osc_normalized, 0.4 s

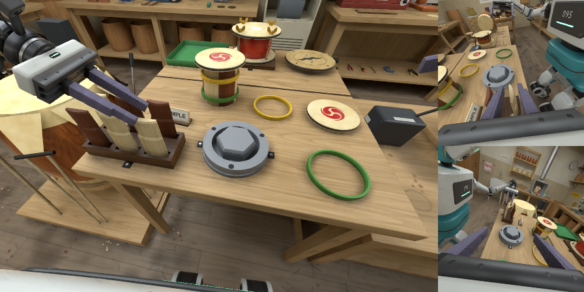R 381 -291 277, 17 92 -36, 98 -12 16, 128. L 420 213 178, -7 -82 -58, -100 9 -1, 38. Base. Head 6 49. Camera 147 8 403, 65 6 -76, 10 -100 0

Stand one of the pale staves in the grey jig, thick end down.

[0.000, 0.000, 0.000, 0.000, 0.000, 0.000, -1.00, -0.009, -0.052, -0.124, 0.000, 0.001, 0.013, 0.66, 0.000, 0.000, 0.000, 0.000, 0.000]
